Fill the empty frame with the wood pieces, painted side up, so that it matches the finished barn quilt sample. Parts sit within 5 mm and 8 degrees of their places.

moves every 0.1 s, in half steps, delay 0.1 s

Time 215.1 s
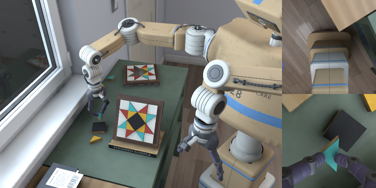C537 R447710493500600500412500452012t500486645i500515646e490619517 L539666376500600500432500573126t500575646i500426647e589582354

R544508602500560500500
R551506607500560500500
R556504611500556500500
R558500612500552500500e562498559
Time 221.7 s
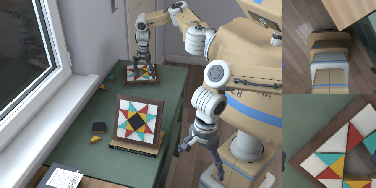C537 R501710574499600501427499568126t500427646i500571647e546617553 L540666376500600500432500573126t500575646i500426647e588582354

R508500497
hold
Rt500501500
Rt500501500
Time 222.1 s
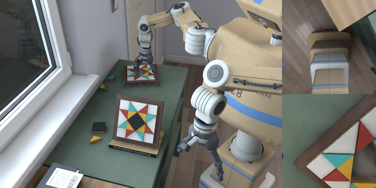C537 R504712573500600500427500568126t500425646i500574647e548617554 L539666376500600500432500573126t500575646i500426647e588582354

hold
R500498502
hold
hold
hold
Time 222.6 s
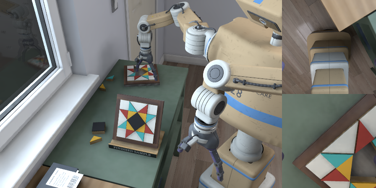C537 R503712573500600500427500568126t500426646i500574647e548617554 L539666376500600500432500573126t500575646i500426647e588582354

R502502498
R502510498
R502520498
R504526499
R502524500
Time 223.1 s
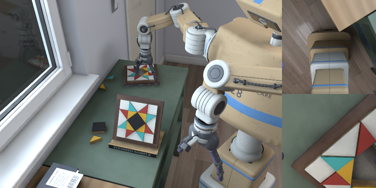C537 R503715573500600500427500568126t500426646i500574647e547619554 L539666376500600500432500573126t500575646i500426647e588582354

R502520500
R504514499
R504506499
R498500498
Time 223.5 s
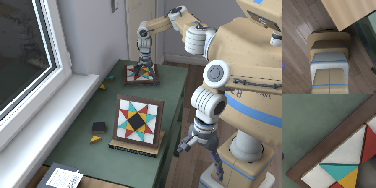C537 R503720573500600500427500568126t500426646i500574647e546622553 L539666376500600500432500573126t500575646i500426647e588582354

R493498497
R491498497
R492496499
hold
